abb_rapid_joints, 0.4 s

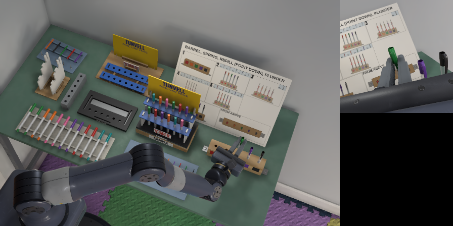R joints 58 74 63 123 63 35, 567 -508 150, 98 -18 -1, -18 -98 0, 9. Torso joints 517. Base. Camera -286 -540 1689, 48 17 -86, 41 -91 4
MoveAbsJ [58.4,74.2,62.9,122.9,62.6,35.0], vmax, fine, tool0;
g_MoveTo 8.8;
Set_torso [516.8];
Set_base [0.0,0.0,0.0];

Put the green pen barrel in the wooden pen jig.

MoveAbsJ [58.1,75.5,62.8,124.0,63.4,33.5], vmax, fine, tool0;
g_MoveTo 0.0;
Set_base [0.1,0.2,0.0];
